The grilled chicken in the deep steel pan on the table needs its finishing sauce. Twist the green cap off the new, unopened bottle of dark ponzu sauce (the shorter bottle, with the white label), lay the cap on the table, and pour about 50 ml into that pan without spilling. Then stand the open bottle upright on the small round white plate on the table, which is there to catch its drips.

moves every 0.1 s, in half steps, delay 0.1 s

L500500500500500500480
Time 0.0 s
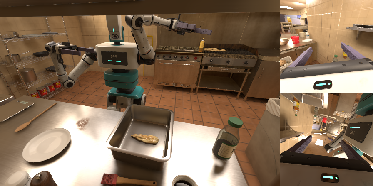C529 R419539456596507473526509596128e351606493 L584508440546507412414479453128e493495454

L504502500506496500500
L510508500512490502500
L518514501526480503500
L526520501542468504500
L528522503554458502500e483588417
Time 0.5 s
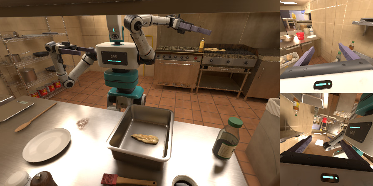C529 R419539456596507473526509596128e351606493 L588511440558524423423488438108e490503446

L524520507558450500500e504616400
L520516511556444496500e512628408
L518512513554442492500e513628428
L511506516552440490500e520626443
L507502520551438488500e526618457
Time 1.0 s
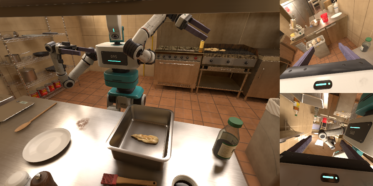C529 R419539456596507473526509596128e351606493 L593515444586548483465531412108e492536424

L505496520549438484500e533614467
L501494522547440480500e553612474
L497492520545440480500
L495494518547438480500
L493496514547438480500
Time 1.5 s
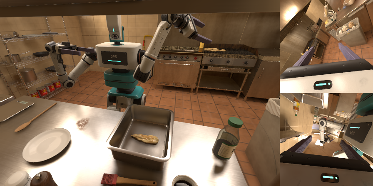C529 R419539456596507473526509596128e351606493 L592513449582524552523569432108e508566418

L492496508549440480500
L490498504551440480500
L488502498551442480500
L486504489551442480500
L485508483553442480500
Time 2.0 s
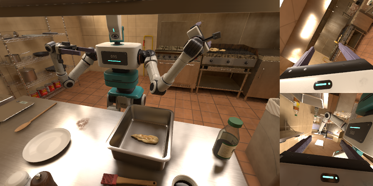C529 R419539456596507473526509596128e351606493 L589513449540475588561579494108e532588425

L483512475555444482500
L481516467553444482500
L480520459553444480500
L480526453553444478500
L480532445553444478500
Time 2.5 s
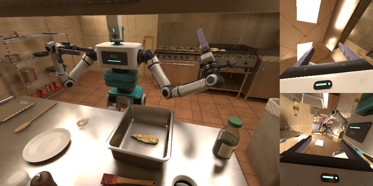C529 R419539456596507473526509596128e351606493 L584518439486430569558551564108e553603443

L482538439551444476500
L485546435549444474500
L487554431547444472500e563508587
L489562428545442468500e561500588
L493568428543442466500
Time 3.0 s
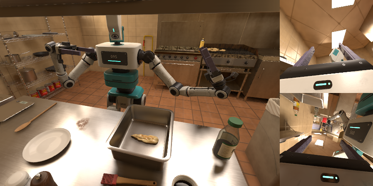C529 R419539456596507473526509596128e351606493 L580532420442419512518501598108e570606466

L499576426541444464500
L503582424542446460500
L507586422542448458500
L511588422540452456500
L517590421540454454500
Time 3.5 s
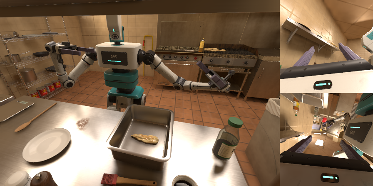C529 R419539456596507473526509596128e351606493 L581554400426453451463468587108e578604483

L523594421542456452500
L527596421544458452500
L529598421544460452500
L531600421542460450500
L533600423540462448500
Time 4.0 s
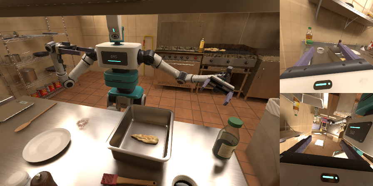C529 R419539456596507473526509596128e351606493 L589581378445512417419469550108e585595493

L533594429536466447500
L530586437530470449500e520454491
L524568451522478459500
L513544468513486470500
L507524484507492484500
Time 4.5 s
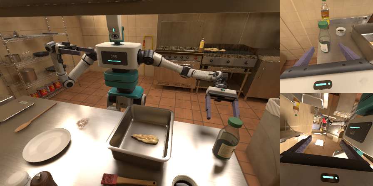C529 R419539456596507473526509596128e351606493 L596601363478549415403498524108e590584491

hold
hold
L498502498502500500496
L495510482
L489520464
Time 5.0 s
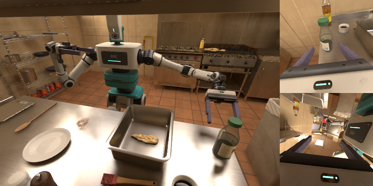C529 R419539456596507473526509596128e351606493 L596603361480551416403500523108e591582489

L484530443
L481536429
L483528433
L486520443
L490514456
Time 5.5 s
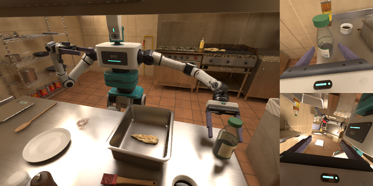C529 R419539456596507473526509596128e351606493 L591611345480551416403500523104e591572475

L495508462
L497506468
L495504474
L493506484
L496502492
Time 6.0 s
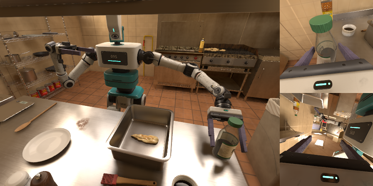C529 R419539456596507473526509596128e351606493 L590612337480551416403500523104e588574467

hold
hold
L500498500500500500460
L500498500500500500460
L500500500500500500460
hold
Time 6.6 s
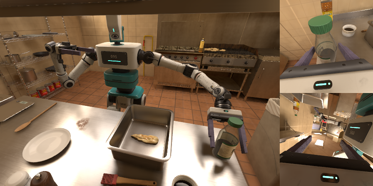C529 R419539456596507473526509596128e351606493 L589612337480551416403500523104e588574467

L500500500500500500460
L500500500500500500460
L500500500500500500490
L500500500500500500490
L500500500500500500490
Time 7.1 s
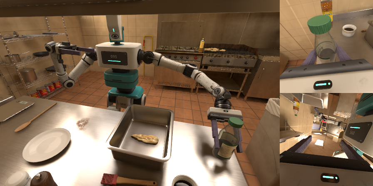C529 R419539456596507473526509596128e351606493 L589612337480551416403500523071e588574467

hold
hold
hold
hold
R504500496506502500460 L500484500
R508502490512502500460 L500464500
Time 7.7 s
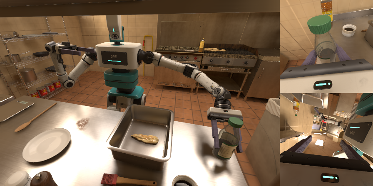C529 R420539455596507473527508596128e350606493 L589612337480551416403500523071e588573467

R513502482520504501460 L500426500
R517502475530508501500 L500400500
R521502469536512501460 L500384500
R523502467540512502477 L496384502498502500500
R526504461544514500500 L478400505498506498500
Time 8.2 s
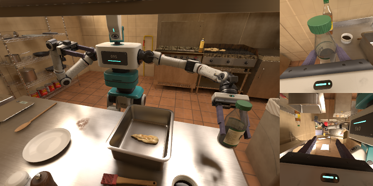C529 R425539448594517470533481592066e345597491 L589586337480551416403500523071e589564466

R530506455550520500500e485450471 L454424510496514494500
R536504447558526500500 L421456515494524488500
R542504442566530499500 L395482522493532484500
R544506438568534497500 L379498527495534484500
R545506436568538495500 L375504529495536482500
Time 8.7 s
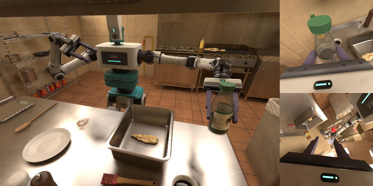C529 R436541433586536463551436557066e343580480 L567576342468550420411513544071e591558469

R545504436566544495500e530430441 L375506529495538482500
R545504436564546495500 L375508531495540482500
R545504436562548494500 L375504531493538482500
R543506436560552492500 L375504531493538482500
R542504438556554492500 L375504529495538482500
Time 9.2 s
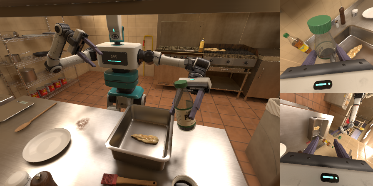C529 R447542416571556458557419487066e354560465 L533578350451554431435531570071e588566464

R544504438554556492500 L375506529495538482500
R545504436550560490500 L377506531493538482500
R544504438548562490500 L379506533493538482500
R544504438544564490500 L379506531495536482500
R544504438542566492500 L379506531495536482500
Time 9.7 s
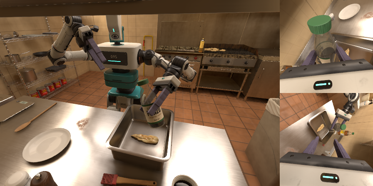C529 R459544398552573454524437426066e373543455 L499580358440560448470543585071e576576448

R542504442538564491500 L385506530493536484500
R538502449530560491500 L399506528495532486500
R527500463520544493500 L425504521496524490500
R519500477512528496500 L453500514496514494500
R510500490504514498500 L478498507498506496500
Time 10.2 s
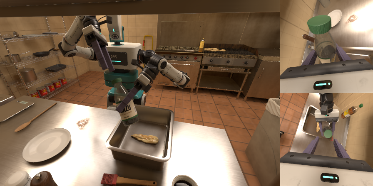C529 R467544386535582455482459411066e394532453 L475582364436566460497549587071e563578436

hold
hold
R500500500500500500500
hold
hold
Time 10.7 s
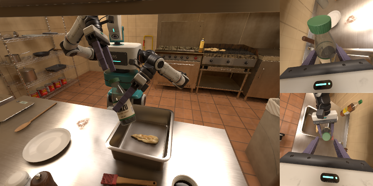C529 R468544385534582454480459411066e395532453 L475582365436566461498549587071e562578435

R506514492
R511530482
R517542475
R517544475
R513534480500500500500
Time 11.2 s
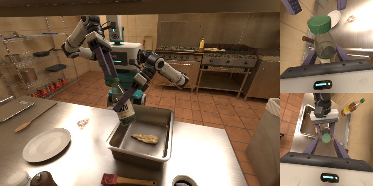C529 R471552381534582454480459411066e397536452 L475582365436566461498549587071e562578435

R508520488
R504508496
hold
hold
R500500500500500500460
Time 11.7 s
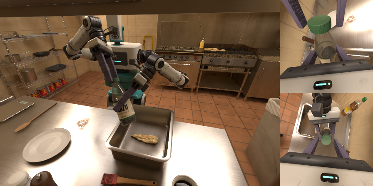C529 R472555379534582454480459411066e398537451 L475581365436566461498549587071e562578435

R500500500500500500460
R500500502500500500460
R500498502
hold
R500498500500500500460
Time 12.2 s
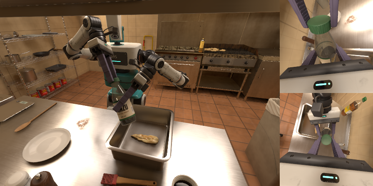C529 R472555379534582454480459411043e398537451 L475581365436566461498549587071e562578435

R500500500500500500490
R500500500500500500490
R500500500500500500490
hold
R500498500
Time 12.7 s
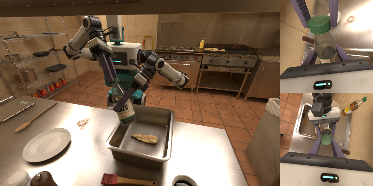C529 R472555379534582455480459411043e399537451 L475582365436566461498549587071e562578435

hold
hold
hold
R500500500492484508500
R500500500485466519500
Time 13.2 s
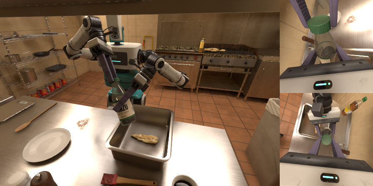C529 R472555379534582454483458411043e398537451 L475581364436566459496550587071e562578435

R502500502475442533500
R502500502466422543500
R500500502462410551500 L500502504504512494500
R498498500460404552500e500500500
R500498500462406551500
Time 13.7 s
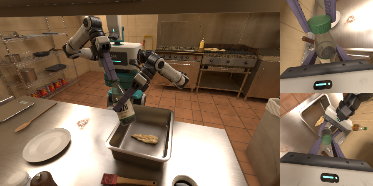C529 R472555379534582454557443441043e398536452 L474582365436567462500549587071e562578435

R500500502462408551500
R500500504462406553500
R498500502462406553500 L502496498500498500500
R498500502462406551500 L502496498
R498500502462408553500
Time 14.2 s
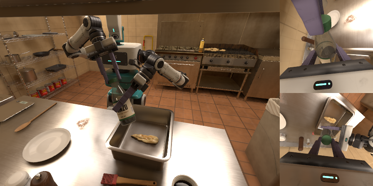C529 R472555379535582454593477530043e397534452 L474582365437567462500549587071e562578435

R496500502462408553500
R498500502462408553500
R496502502462408553500
R494500502462408553500
R494500500462408553500
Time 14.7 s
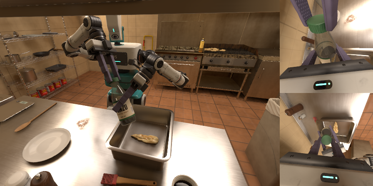C529 R472555380535582454533535588043e397533453 L474582365437567461500549587071e562578434

R494500500462408553500
R494500500462408553500
R494500498460408552500 L502498500500502502500
R494500498460408552500
R494498498460408552500
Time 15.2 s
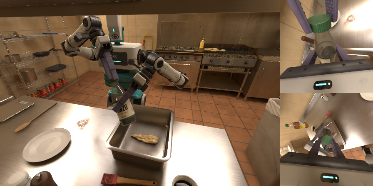C529 R472555380535582455439557555043e396532453 L474582364437568462500549587071e561578434

R494498498460408552500 L502496502
R494498498460408552500
R496498498460408552500
R496498498462412551500
R498498498466426543500
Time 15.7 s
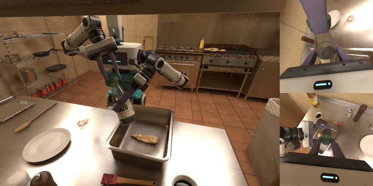C529 R472555380534582455408520467043e396531453 L475582364436567462499548588071e561578434

R498496498475442533500
R496492502485468517500
R494488504
hold
R498496502500500500500
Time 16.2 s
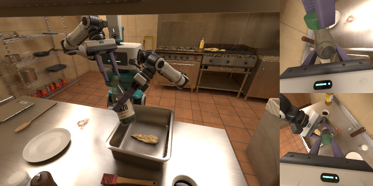C529 R471553380534582454419501442043e395530454 L475581365436567462499549587071e562578435

hold
hold
R496492506
R492484512
R477484525504502502500 L498498504500494504500
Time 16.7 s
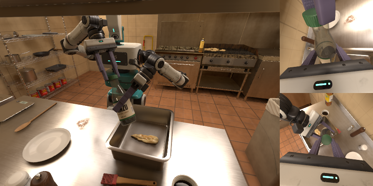C529 R470551381534582454419501442043e394529454 L475582365436567462500549587071e562578435

R460494538510504504500e470500503 L498496506504486510500
R442516554516506507500e450510504 L496492508507474516500
R427540563520508509500 L494490512511466520500
R417554569524510511500 L491492514511462524500
R415558571526510511500 L491490514513462525500
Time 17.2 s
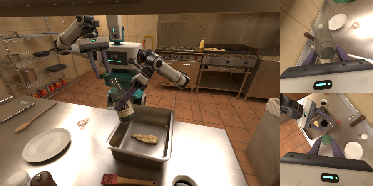C529 R454557396526589464415504448043e380532456 L473580367437560451470540587071e566580439

R421564569526510511500 L493492514513462525500
R428572561524510511500 L493492514513462525500
R446588546522508511500 L494494512511466522500
R465604533520508513500 L496496512511468520500
R475614523520508513500 L498498510511470520500
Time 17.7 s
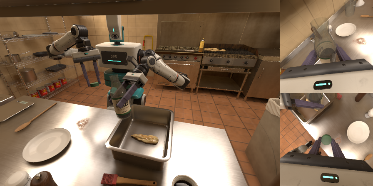C529 R437579410515597480410505456043e367541458 L471579370444553437436520574071e566584441

R481616517518508511500 L498498510511470520500
R483616515516506509500 L496496512509470518500
R481616515514506509500 L496498512509472518500
R481614517514508511500 L496500512509472518500
R483608515514506511500 L498498510509474516500
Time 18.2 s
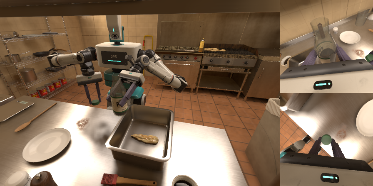C529 R432611414504600494407502463043e366555457 L471579373453550427416500554071e561588439

R490590512510504508500 L498498508507480514500
R492570508506504504500 L500500506506486510500
R496548504 L500500504504492504500
R498532502
R500520500500500500500
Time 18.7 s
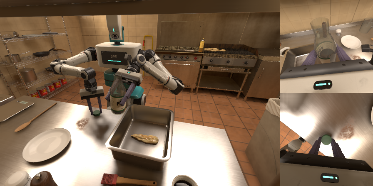C529 R430628416500600500406500465043e367564457 L470579374458550424410491543071e557590437

R502512500
hold
R500502500
hold
hold
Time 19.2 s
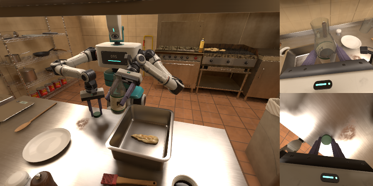C529 R430630416500600500406500466043e367564457 L470578374458550424410491544071e557590437

R500502500500500500527
hold
hold
hold
L500498502
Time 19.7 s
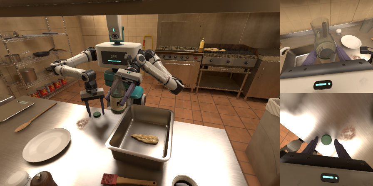C529 R430630416500600500406500466070e367564457 L470579374458550424410491544071e557590437

hold
R500492502 L500498502500500502500
R500478502 L498498500502500506500
R498454502498498500500 L498500502507500514500
R496430506494496500500 L498500502511500522500
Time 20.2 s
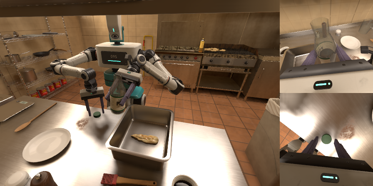C529 R430625417500600499406500465070e366562457 L470579375455550426411485543071e558591438

R489410516486494497500 L498498502513500529500
R483402527476492495500 L496500504517500535500
R477400535470488497500 L494500504518500539500
R474400539466486497500 L494500504518498541500
R474400539464486497500 L496500502520498541500e501538532
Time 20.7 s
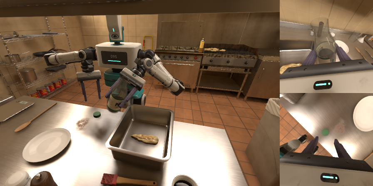C529 R425599424504597476410493457070e353550465 L469579375440543433422450538071e562597446

R474400541464486499500 L494500504520500541500
R474402539464486499500 L496500504518500539500
R477408537466488499500 L498500502517500535500
R481426531474490501500 L496498502515500529500
R487450520484494501500 L498498500509500520500
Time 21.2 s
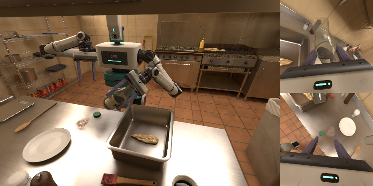C529 R419574434510584447415479451070e341541479 L468579376427531440444422527071e561607454

R494474510492496500500 L500500500506498512500
R498490504
R500498500500500500500
hold
hold
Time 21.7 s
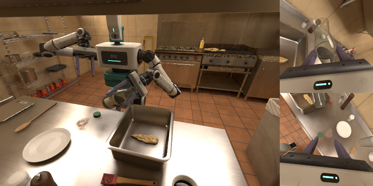C529 R418570435511582444416478451070e340540481 L468579376426529440448418525071e560608455

L498500502507502514500
L496500502513502527500
L498502502515500531500
L498500502515500531500
L498500500515500531500
